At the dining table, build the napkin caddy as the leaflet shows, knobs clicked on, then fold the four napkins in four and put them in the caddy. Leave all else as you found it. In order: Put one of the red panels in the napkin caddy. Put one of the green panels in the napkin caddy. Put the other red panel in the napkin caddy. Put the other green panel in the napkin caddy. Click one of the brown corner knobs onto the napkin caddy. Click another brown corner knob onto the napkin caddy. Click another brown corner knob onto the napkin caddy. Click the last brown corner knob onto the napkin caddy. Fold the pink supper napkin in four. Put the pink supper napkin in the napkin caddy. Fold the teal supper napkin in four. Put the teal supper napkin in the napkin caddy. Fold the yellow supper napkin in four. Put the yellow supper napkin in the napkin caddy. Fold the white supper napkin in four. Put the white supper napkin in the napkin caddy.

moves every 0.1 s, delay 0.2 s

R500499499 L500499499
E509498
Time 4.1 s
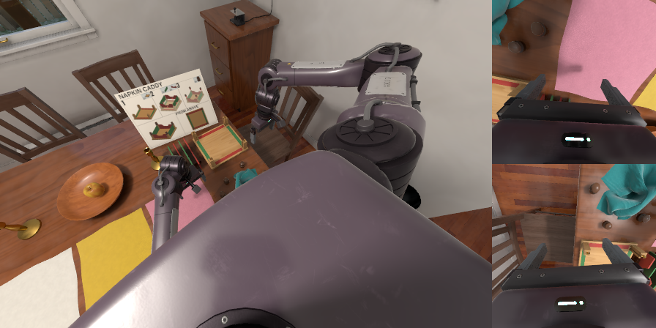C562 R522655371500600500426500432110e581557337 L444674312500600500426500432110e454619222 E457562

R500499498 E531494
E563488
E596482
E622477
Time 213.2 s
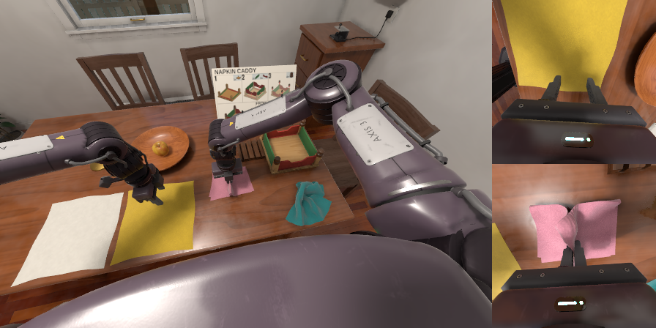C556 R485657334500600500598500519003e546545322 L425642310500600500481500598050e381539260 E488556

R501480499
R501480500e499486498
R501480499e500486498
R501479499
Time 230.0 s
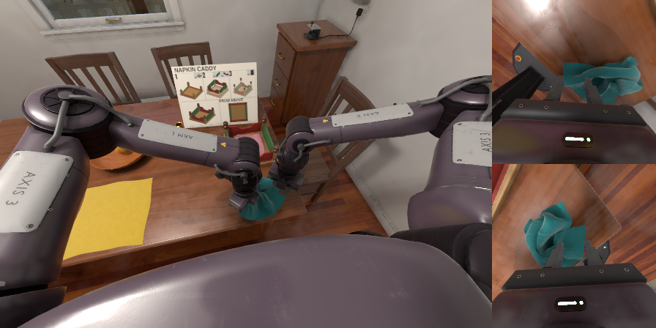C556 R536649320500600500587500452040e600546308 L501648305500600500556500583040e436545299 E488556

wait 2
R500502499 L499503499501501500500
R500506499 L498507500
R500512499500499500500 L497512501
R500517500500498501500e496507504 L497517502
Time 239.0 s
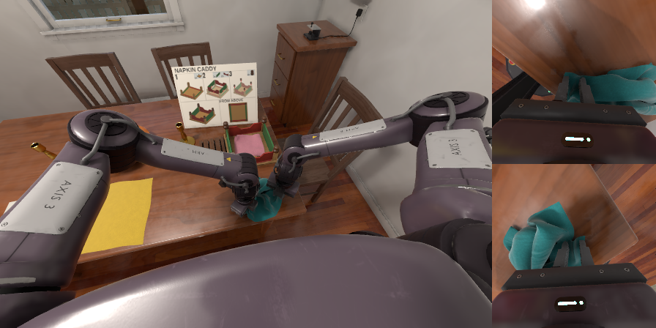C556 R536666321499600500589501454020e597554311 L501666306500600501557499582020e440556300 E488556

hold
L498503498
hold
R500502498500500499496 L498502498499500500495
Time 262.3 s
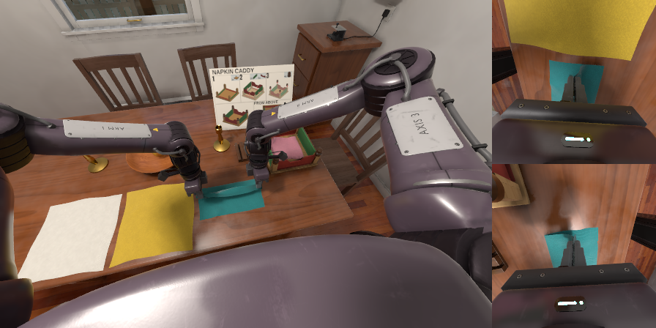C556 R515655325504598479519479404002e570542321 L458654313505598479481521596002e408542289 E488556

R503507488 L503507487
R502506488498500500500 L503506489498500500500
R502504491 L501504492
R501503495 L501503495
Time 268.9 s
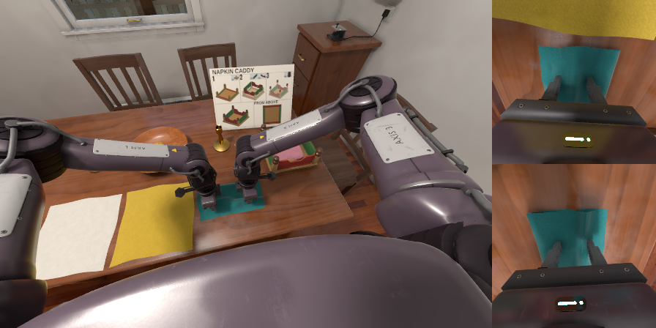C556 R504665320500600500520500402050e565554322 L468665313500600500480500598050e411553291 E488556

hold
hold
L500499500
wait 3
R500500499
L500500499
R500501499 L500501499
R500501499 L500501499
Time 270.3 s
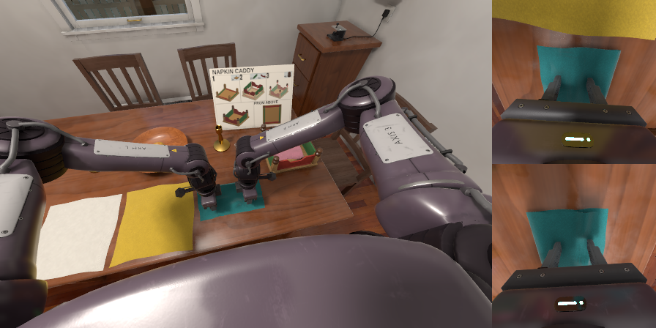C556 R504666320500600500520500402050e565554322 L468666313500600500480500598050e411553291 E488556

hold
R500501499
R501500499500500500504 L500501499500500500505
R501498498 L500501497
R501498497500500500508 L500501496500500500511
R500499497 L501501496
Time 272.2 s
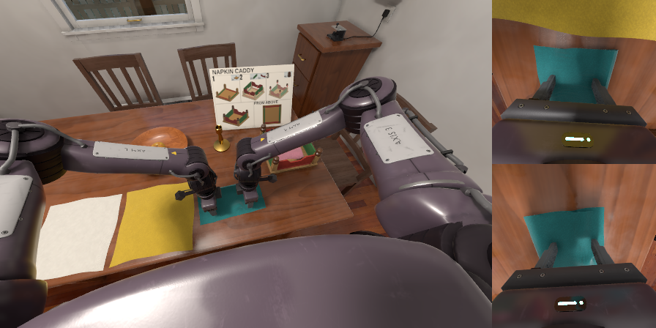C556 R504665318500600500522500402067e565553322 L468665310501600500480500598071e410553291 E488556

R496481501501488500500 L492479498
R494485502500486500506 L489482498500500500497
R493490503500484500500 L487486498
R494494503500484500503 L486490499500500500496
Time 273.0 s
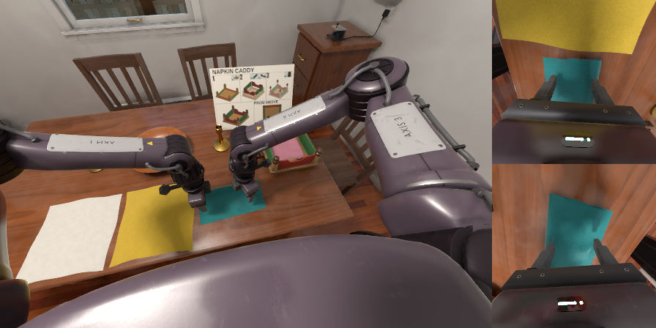C556 R500654320500600500559500420080e562543323 L459652310501600500480500598067e400543284 E488556

R493499503500484500500e489497500 L483495498
R492498503500485500504 L483494499
R494499503500485500500 L483495498
R493497504500484501503 L484493499500500500496
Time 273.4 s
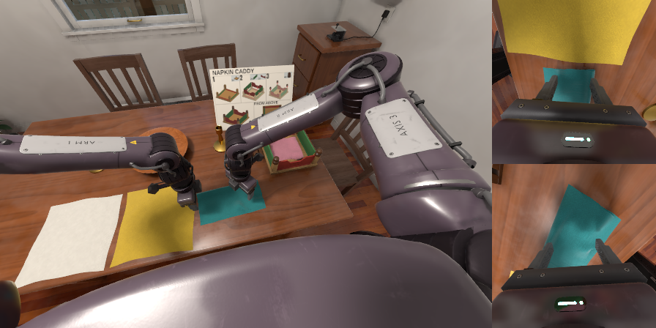C556 R497654321500600500577500437088e557542323 L451650310501600500480501598063e395542279 E488556

R493499503500484500500 L484494498
R493499503501484500504 L483494499
R493498503501484500500 L483495499e493494491
R493498503500484500504 L484494499500500501496
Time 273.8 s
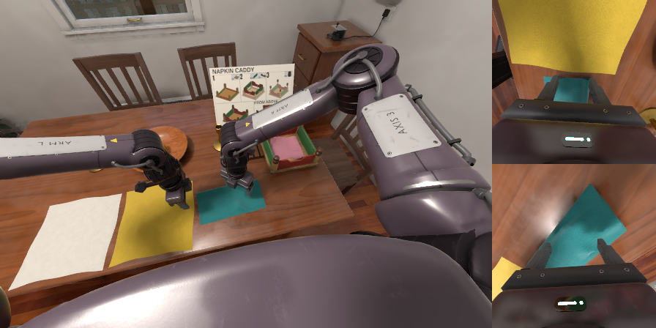C556 R493653323500600500590500457095e554540322 L444647310501600500480501598059e390540273 E488556

R493499503500484500500 L484494499
R494499503500484500503 L484494499e489503487
R493498503500484501500 L483494499e490503487
R493498503500484501504 L483494499501500500497
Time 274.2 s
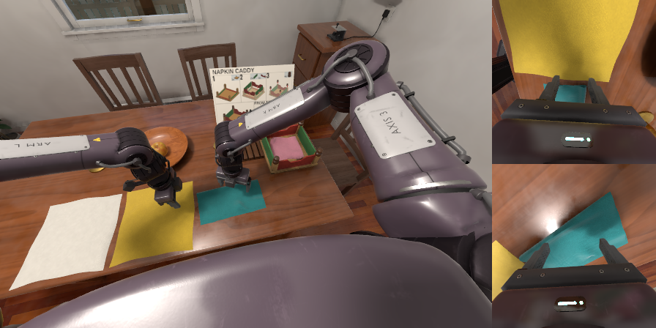C556 R490653325500600500598500481102e549539322 L436646309500600499480501598055e386539268 E488556

R494498503500484500500 L484494499
R494498503500485500503 L484494499
R493498503500485500500 L485494499
R494498503500486500500 L486495499500500500497
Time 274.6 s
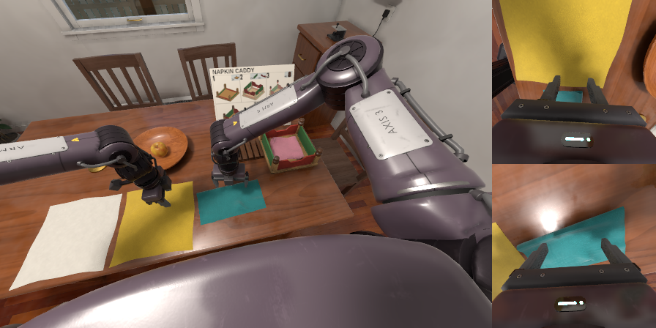C556 R487652327500600500600500506109e546537321 L429643309501600500480500598052e382539262 E488556

R496499502501490500500 L490496499
R498499501501494500500e492497498 L495497499
L498498499
hold
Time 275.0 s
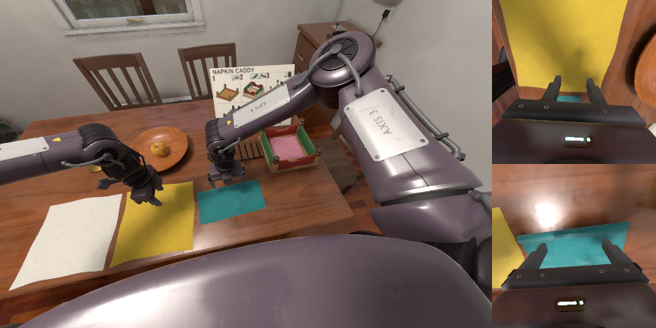C556 R484652328500600500597500524109e543536320 L423642309501600500480500598049e380538258 E488556

hold
hold
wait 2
R502500499 L503499499
hold
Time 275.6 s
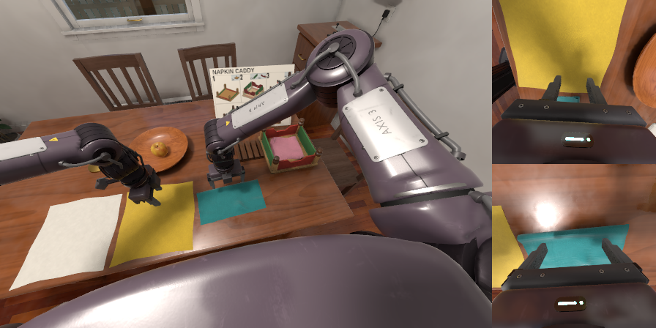C556 R484652328500600500597500525109e542536320 L423642309501600500480500598049e380539258 E488556

hold
hold
R501502499
R501506499
R500512498
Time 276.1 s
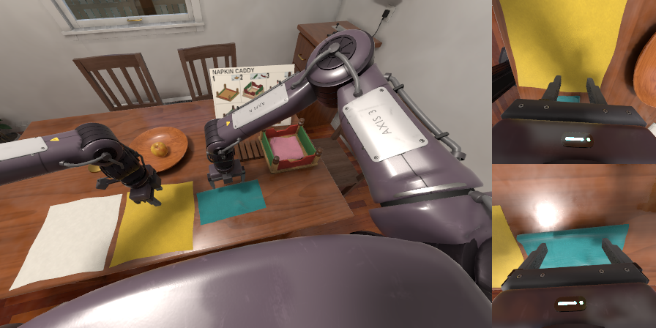C556 R484652328500600500597500525109e542536320 L423641309501600500480500598049e380539258 E488556

R500516498499499501500
R500518499
R500518499
R501514498e498516501
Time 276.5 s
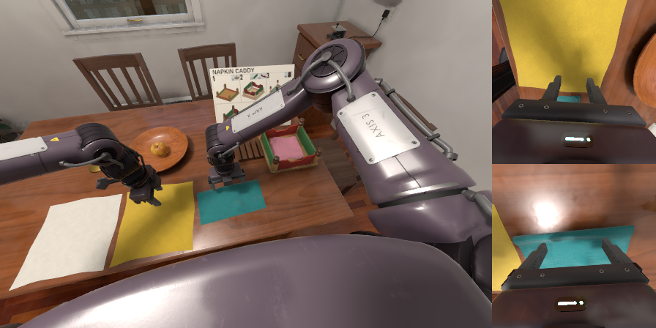C556 R484658328500600499597501526109e541541321 L423642309501600500480500598049e380539258 E488556

R501508499e503514502
Re502508501
hold
hold
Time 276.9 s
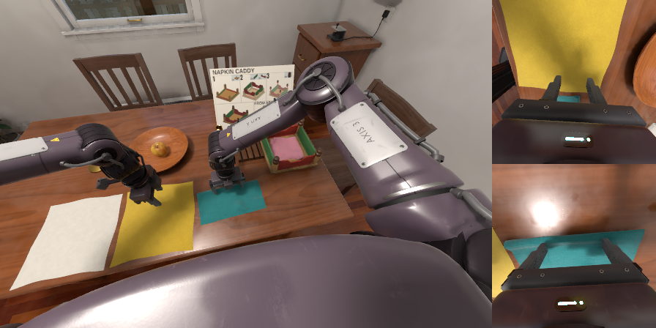C556 R484664328499600499597501526109e541546321 L423642309501600500480500598049e380539259 E488556

hold
R501500499
R501501499
hold
hold
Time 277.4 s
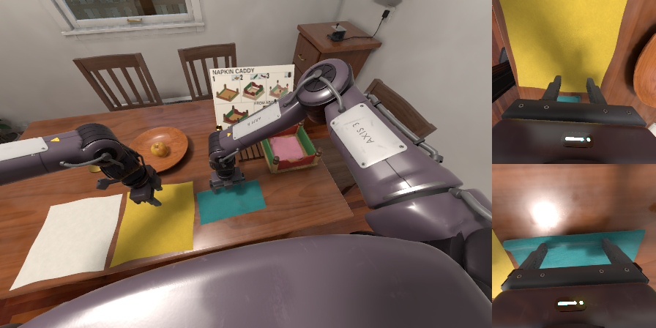C556 R484664328499600499597501526109e541546321 L423642309501600500480500598049e380539259 E488556

R501501499
hold
hold
R501500500
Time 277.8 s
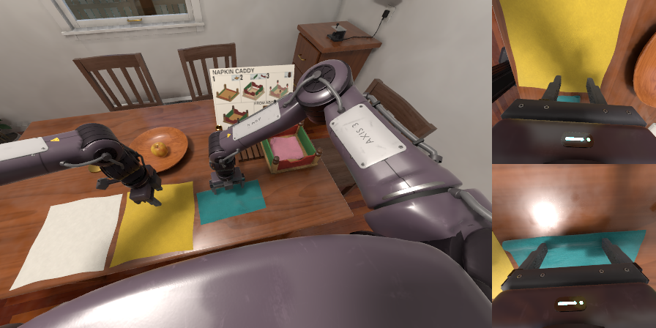C556 R484665328499600499597501526109e541547321 L423642309501600500480500598049e380539259 E488556

hold
R501500499500500500490
R501501499
hold
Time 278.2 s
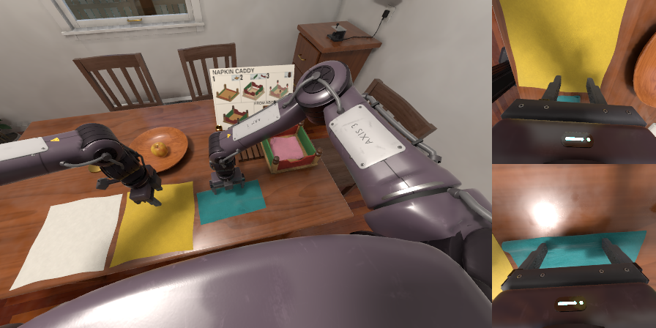C556 R484665328499600499597501526109e541547321 L423642309501600500480500598049e380539259 E488556

R501500499
R501500499
R501501499
R501501499500500500490
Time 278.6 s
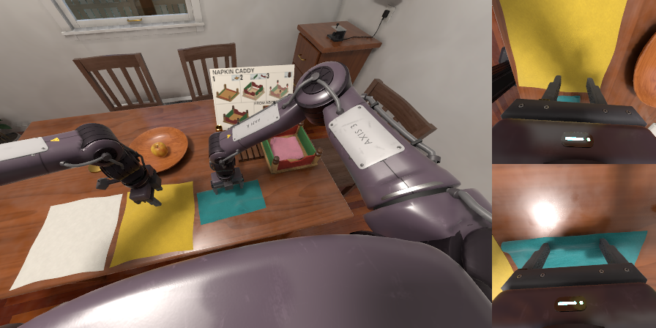C556 R484666328500600499597501526099e541547321 L423642309501600500480500598049e380539259 E488556

hold
R501501499
R501501499500500500497
R501502499
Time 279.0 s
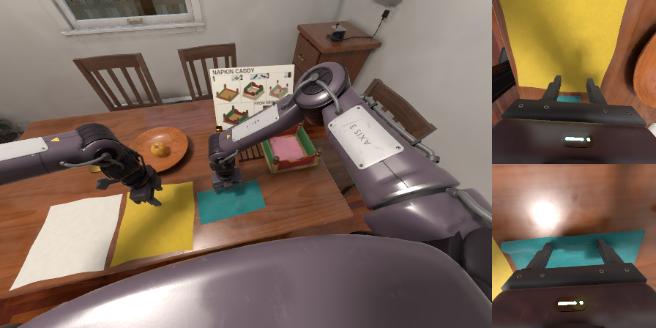C556 R484666328500600499597500526089e540548321 L423642309501600500480500598049e380539259 E488556

hold
R501501499500500501490
hold
R501502499
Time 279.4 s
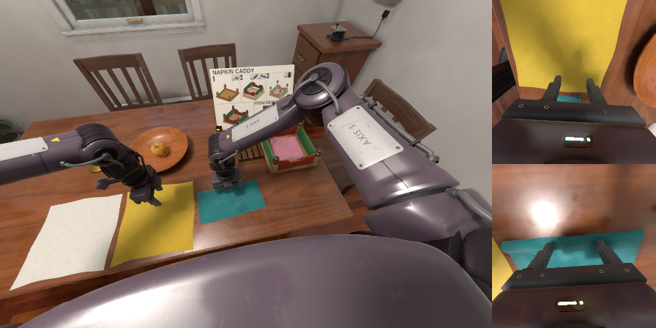C556 R484666328500600500597500526076e541548321 L423642309501600500480500598049e380539259 E488556

hold
R501501499500500500490
hold
hold
R501502499
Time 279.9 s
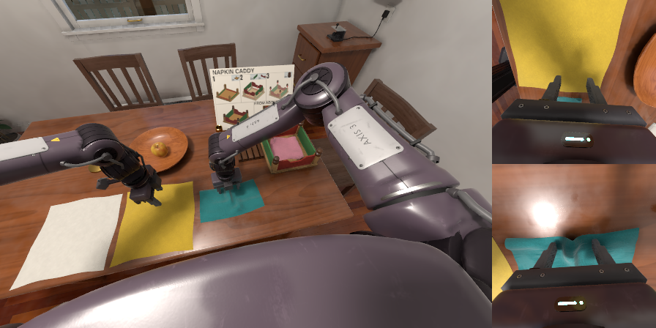C556 R484666328500600500597500526066e540548321 L423642309501600500480500598049e380539259 E488556

R501501499500500501490
hold
R501501500500500500497
hold
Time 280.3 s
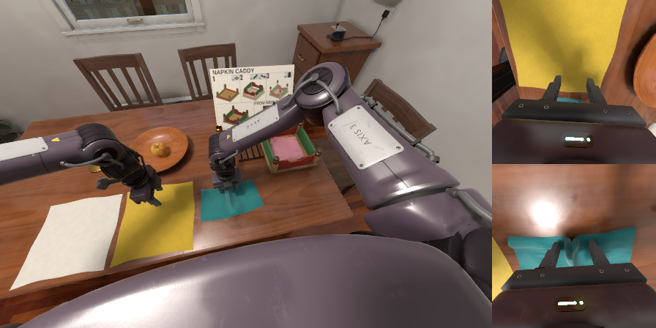C556 R484666328500600500597501526056e541548321 L423642309501600500480500598049e380539259 E488556

R501502499500500500490
hold
R501501499
hold
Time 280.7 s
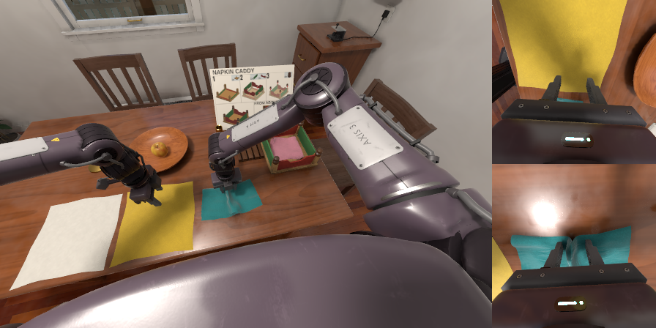C556 R484666328500600500597500526044e540548321 L423642309501600500480500598049e380539259 E488556

R501502499500500501490
hold
R501501499500500500497
hold
R501501499500500500490
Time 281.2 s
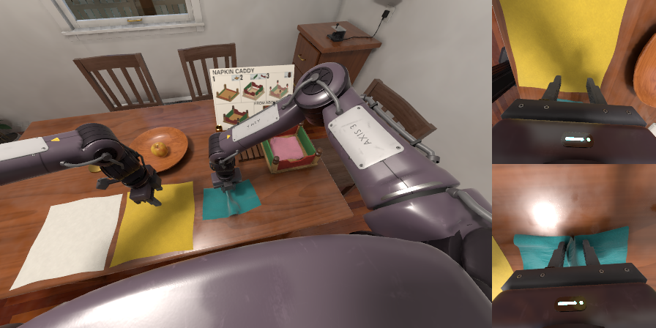C556 R484666328500600500597500526031e540548321 L423642309501600500480500598049e380539259 E488556

hold
hold
hold
R501502499500500500490
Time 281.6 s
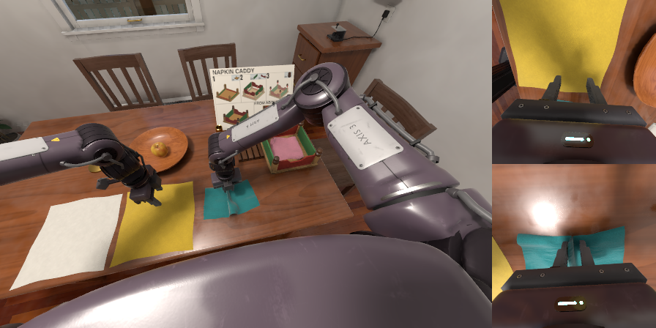C556 R484666328500600500597500526022e540548321 L423642309501600500480500598049e380539259 E488556

hold
R501501499500500501497
hold
R502501499500500500495
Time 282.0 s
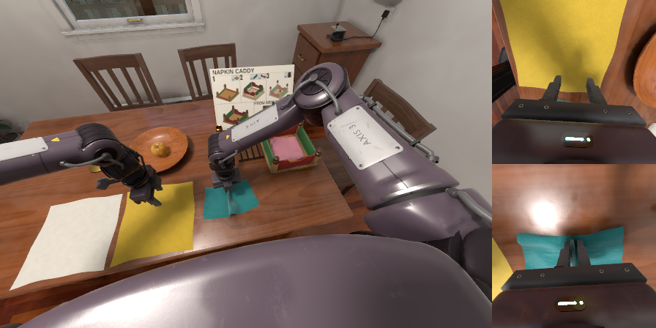C556 R484666328500600500597500526010e541548321 L423642309501600500480500598049e380539259 E488556

R502501499500500500495
hold
L501499499
R502502499
R502502499500500500490
hold
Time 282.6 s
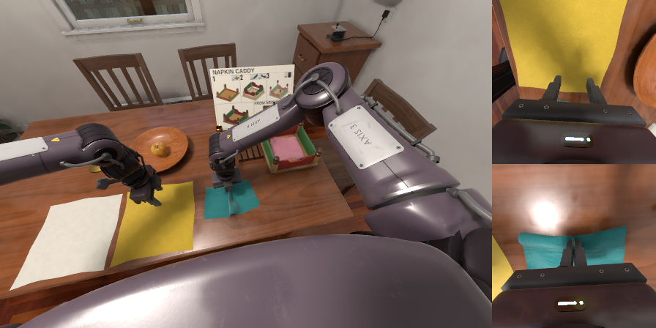C556 R484666328499600500597501526004e541548321 L423642309501600500480500598049e380539259 E488556

R502501499
hold
hold
R502502499
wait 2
R502501499
hold
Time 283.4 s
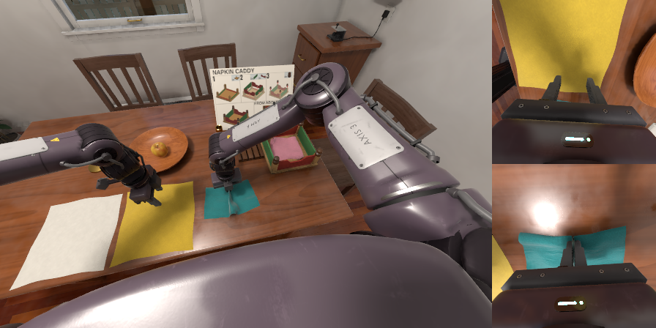C556 R484666328499600500597501526003e541548321 L423642309501600500480500598049e380539259 E488556

hold
R501497499
R502495499500500500535
R501496500
R501498500
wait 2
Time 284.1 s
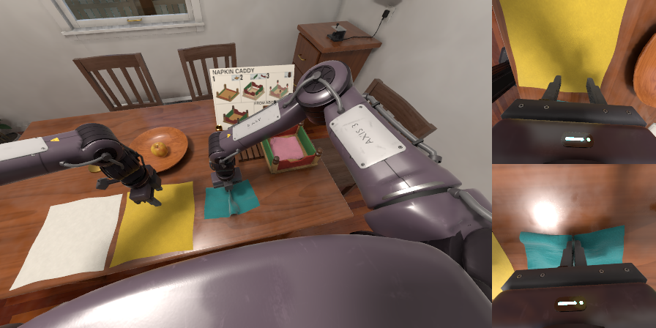C556 R484665328499600500597501526015e541547321 L423642309501600500480500598049e380539258 E488556

hold
R501499498
R502499495
R503499492
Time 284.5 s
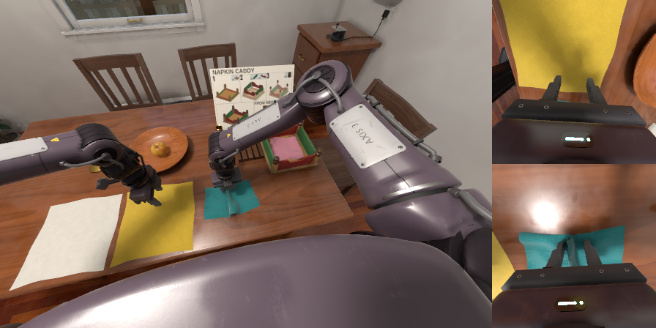C556 R484665328499600500597501526038e541547321 L423642309501600500480500598049e380539258 E488556

R504499488
R504499484
R504500483
R505500483
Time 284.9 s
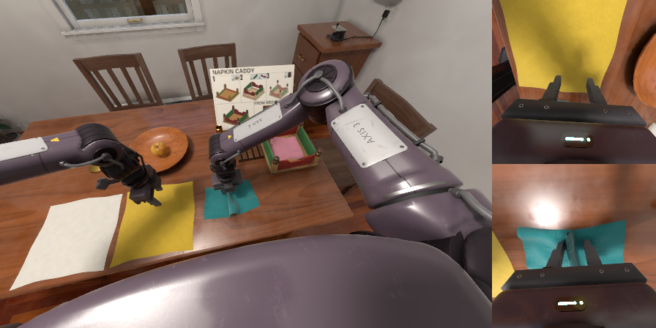C556 R485665324499600500597501526038e542547322 L423642309501600500480500598049e380539258 E488556

R505500486
R503499490
R502499494
hold
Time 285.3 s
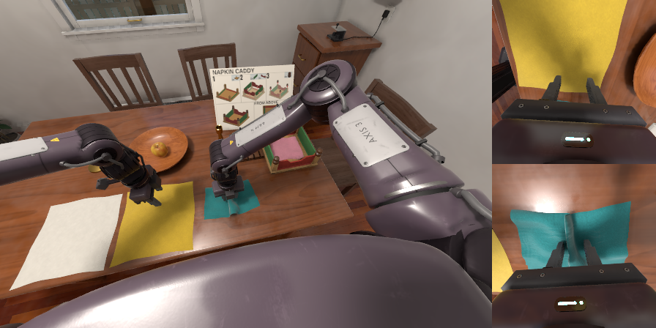C556 R486665317499600500597501526038e543547322 L423642309501600500480500598049e380539259 E488556

hold
R501500500500500500462
hold
hold
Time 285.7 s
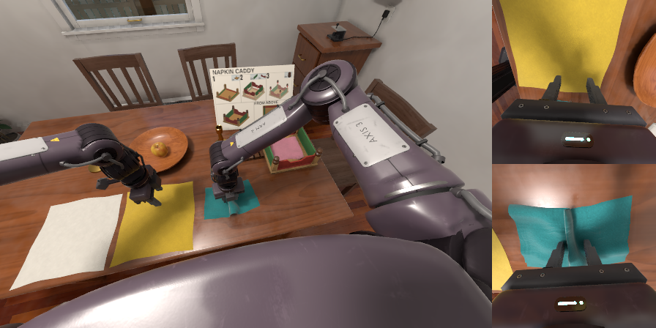C556 R486665316499600500597501526038e543547322 L423642309501600500480500598049e380539258 E488556

hold
hold
hold
hold
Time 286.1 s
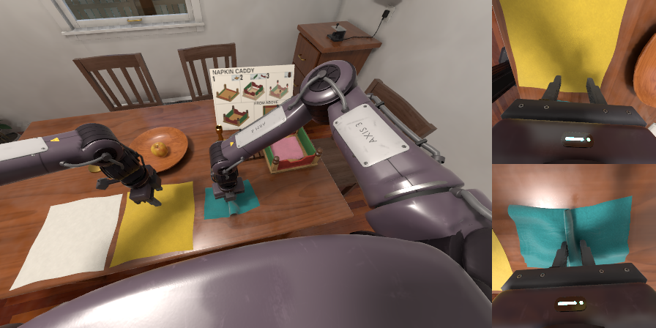C556 R486665316500600500597501526009e543547322 L423642309501600500480500598049e380539258 E488556

hold
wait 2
R501497499
R501493499
R501488499
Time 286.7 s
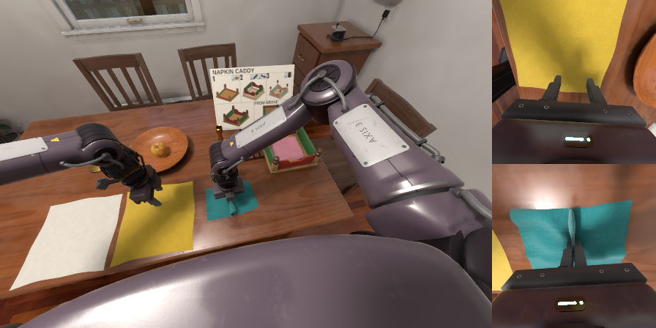C556 R486664316500600500597501526003e543547322 L423642309501600500480500598049e380539258 E488556

R501484500500501500500
R501481499
R501480499500501500500
R501480499500501500500e503487499
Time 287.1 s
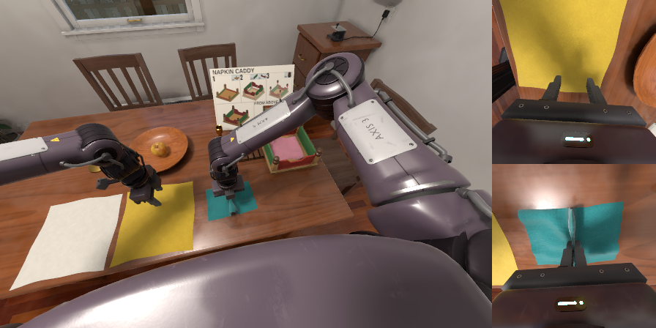C556 R486658316500600500597501525003e545543322 L423642309501600500480500598049e380539258 E488556

R501480500e501486498
R501480499500501500500
R501480499
R501480499500501500500
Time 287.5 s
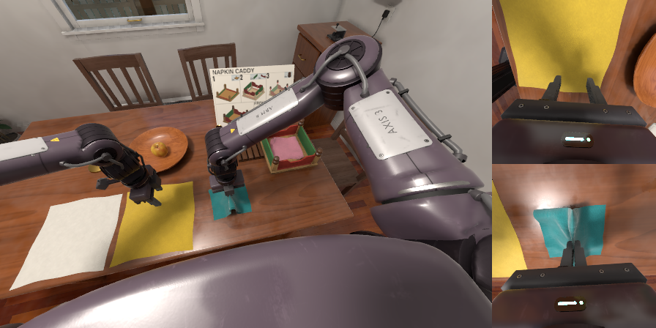C556 R486649316499600500597501524003e547536321 L423642309501600500480500598049e380539258 E488556

R501481500500502499500
R501480500
R502480499
R501481499500501500500
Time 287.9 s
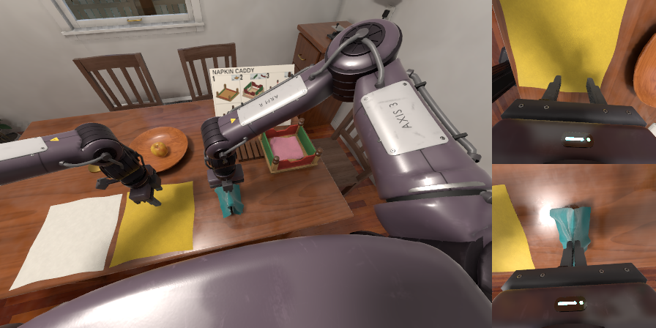C556 R486640317500600500598500522003e549531320 L423642309501600500480500598049e380539258 E488556

R501483499
R501487499
R501492499
R501496500
